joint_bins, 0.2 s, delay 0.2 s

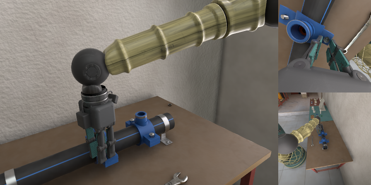R joints 103 24 71 100 100 75 149, 716 36 98, -1 0 -100, -97 -25 1, 24. Torso joints 600. Camera 250 182 453, 80 -46 -37, -51 -86 -4

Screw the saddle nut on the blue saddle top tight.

126 131 130 131 127 130 49 55 128
